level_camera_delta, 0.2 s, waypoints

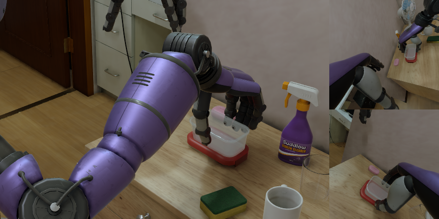R 172 784 1234, 7 100 6, 70 -9 71, 75, tips 27 28 217, 37 130 219, 7 129 219, -22 130 213, -48 127 191. L -44 606 1496, 0 100 0, -100 0 1, 168, tips 26 19 216, 37 -182 218, 7 -183 219, -22 -184 213, -49 -181 180. Camera 860, 2 51 86, 100 -3 0

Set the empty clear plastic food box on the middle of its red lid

R501504502496500505485t500511499i500493499m500496500r500498500l500500500 L500500500
